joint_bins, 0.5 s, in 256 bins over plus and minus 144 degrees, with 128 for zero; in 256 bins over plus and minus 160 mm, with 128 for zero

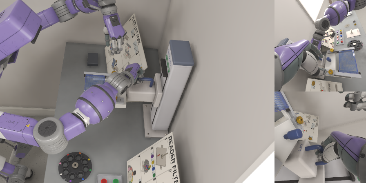R joints 132 25 -89 74 108 -35 -54, 687 38 1100, 64 20 -75, 0 97 25, 0, tips 15 44 122, 23 49 125, 6 51 125, -10 40 59. L joints 136 32 -58 72 101 -96 -11, 553 107 1213, 0 0 -100, -50 87 0, 38, tips 15 -21 125, 24 -73 126, 6 -74 125, -10 -40 66. Torso joints 365. Base. Camera 503 -811 2026, 14 64 -76, 99 -5 14

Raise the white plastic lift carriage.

133 125 131 121 132 121 126 0 128 128 128 128 128 128 128 128 128 128 129 127 128 128 128 128 128 128 128 102 128 128 128 128 128 128 128 128 128 128 128 128 128 128 128 128
